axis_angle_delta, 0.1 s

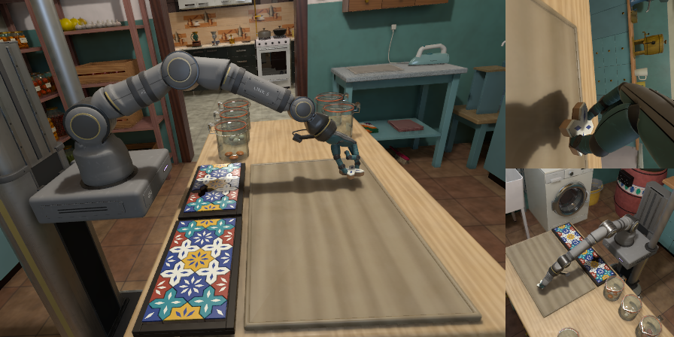R 724 9 839, 22 -45 -87, 90 43 0, 15, tips 13 20 105, 12 58 105, 5 37 55. Base. Camera 491 -727 1223, -4 90 -44, 100 1 -8

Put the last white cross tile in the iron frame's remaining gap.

position: -6.1 -0.2 0.6; rotation: 0.00 0.00 -1.00 11.0; gripper: 0.1; thumb: 0.1 1.1 -0.2; index: 0.1 -1.1 -0.2; middle: 0.0 0.1 -0.2
base: 0.0 0.0 0.0
